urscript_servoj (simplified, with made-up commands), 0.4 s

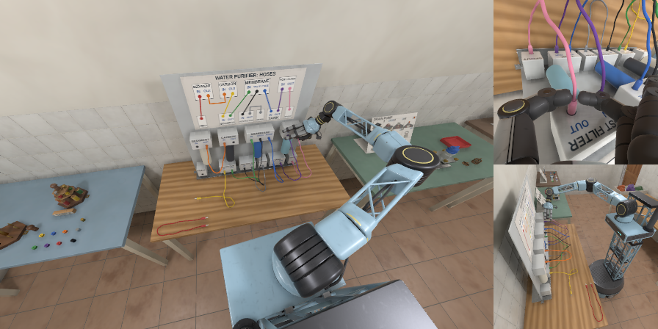R joints 77 83 81 80 -53 68 -92, 739 -381 1145, 25 45 -86, 0 88 47, 8, tips 0 -18 157, 30 117 164, 0 13 158, -30 113 166. Torso joints 740. Base. Head -16 50. Camera 14 182 1887, 62 -18 -77, -28 -96 0
servoj([1.3473, 1.4450, 1.4137, 1.3909, -0.9175, 1.1923, -1.6122])
rq_move(242)
set_thumb([0.000, -0.018, 0.157])
set_index([0.030, 0.117, 0.164])
set_middle([0.000, 0.013, 0.158])
set_ring([-0.030, 0.113, 0.166])
set_torso([0.740])
set_base([0.000, 0.000, 0.0000])
set_head([-0.2790, 0.8726])

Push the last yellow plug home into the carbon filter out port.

servoj([1.4091, 1.3651, 1.4455, 1.5324, -0.9203, 1.2030, -1.5786])
rq_move(211)
set_thumb([0.000, -0.026, 0.158])
set_index([0.030, 0.125, 0.157])
set_middle([0.000, 0.023, 0.160])
set_ring([-0.030, 0.124, 0.157])
set_base([0.000, 0.000, -0.0005])
